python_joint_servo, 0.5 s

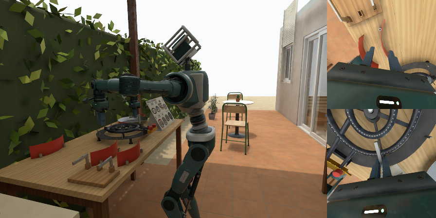R joints 90 37 -99 84 -88 81 -13, 526 -197 153, 0 0 -100, 87 -50 0, 7. L joints 106 69 -104 102 -84 90 90, 437 371 231, -1 1 -100, 85 -53 -1, 40. Torso joints 432. Base. Camera -239 1263 471, 32 -93 -16, -95 -32 -3
right.servo_j([1.579, 0.645, -1.731, 1.464, -1.544, 1.419, -0.233])
right.gripper.move(0.007)
left.servo_j([1.852, 1.209, -1.816, 1.782, -1.472, 1.577, 1.577])
left.gripper.move(0.040)
torso.move(0.432)
base.move(0.000, 0.000, 0.000)

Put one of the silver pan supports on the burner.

right.servo_j([1.558, 0.639, -1.738, 1.454, -1.557, 1.399, -0.236])
right.gripper.move(0.000)
left.servo_j([1.852, 1.209, -1.816, 1.781, -1.472, 1.576, 1.576])
